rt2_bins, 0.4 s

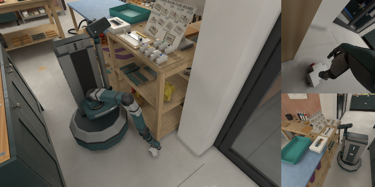R 539 295 85, 0 0 -100, 86 50 0, 37, tips 15 11 124, 15 82 125, 6 44 74. Base. Camera 1119 -213 1486, -61 39 -68, 56 82 -3

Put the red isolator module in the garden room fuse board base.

0 124 141 112 127 128 133 166 129 128 128 128 127 128 127 128 128 128 128 128
